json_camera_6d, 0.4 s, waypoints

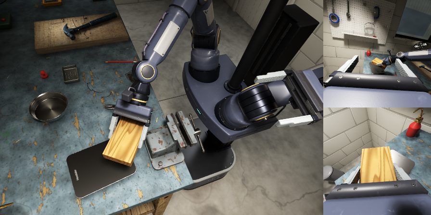R -114 102 663, -27 96 9, -95 -28 12, 90. L 255 -18 484, -98 15 -9, -18 -86 48, 110. Camera 772, 8 -58 -81
{"right": {"position": [-0.114, 0.102, 0.663], "rotation": [-0.137, 0.056, -0.989, -0.952, -0.282, 0.116], "gripper": 0.090}, "left": {"position": [0.255, -0.018, 0.484], "rotation": [0.009, -0.486, -0.874, -0.178, -0.861, 0.477], "gripper": 0.110}}

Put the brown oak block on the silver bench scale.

{"right": {"position": [-0.226, 0.170, 0.693], "rotation": [-0.399, -0.080, -0.914, -0.716, -0.595, 0.365], "gripper": 0.080}, "left": {"position": [0.255, -0.017, 0.484], "rotation": [0.009, -0.487, -0.873, -0.177, -0.860, 0.478], "gripper": 0.110}}
